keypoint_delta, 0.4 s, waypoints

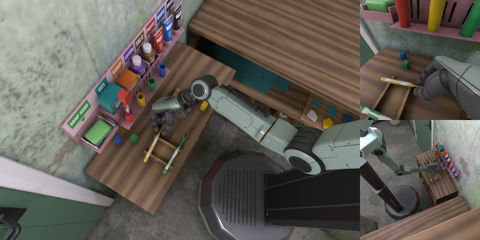R -10 885 308, -10 85 -51, -84 20 50, 2, tips 19 41 149, 22 72 151, 8 53 89, -13 48 79. Camera 1654, 7 93 37, 100 -7 0

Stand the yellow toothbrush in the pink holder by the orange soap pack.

R499501498499503504507501500t500504499i501493499m500500500r500500500
